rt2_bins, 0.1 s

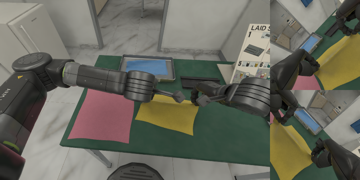R 390 -212 91, 4 -1 -100, 97 23 3, 0, tips 16 41 123, 23 56 125, 7 55 125, -10 43 56, -22 42 51. L 398 -22 91, 4 0 -100, -97 22 -4, 0, tips 14 -42 124, 24 -46 124, 6 -50 125, -11 -43 56, -22 -42 51. Base. Head 6 49. Camera 92 6 517, 62 7 -78, 10 -100 -1

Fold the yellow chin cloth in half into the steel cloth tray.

0 129 128 132 128 128 128 255 128 128 128 128 128 128 128 128 128 128 128 128 128 128 128 129 128 132 128 130 128 255 128 128 128 128 128 128 128 128 128 128 128 128 128 128 128 128 128 128 128 128
